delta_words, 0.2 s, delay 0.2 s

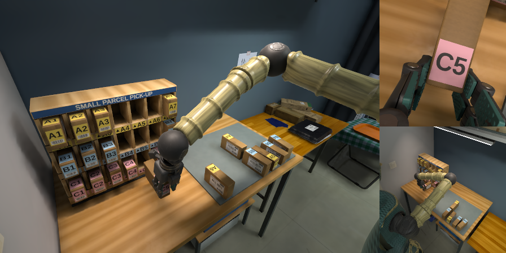R -68 534 465, -15 96 22, 82 0 58, 42. Base. Camera 649, 2 51 86, 100 -4 0

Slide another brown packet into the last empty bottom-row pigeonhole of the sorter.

R left 12 up 2 away 16 tipaway 0 close 4 B500500500
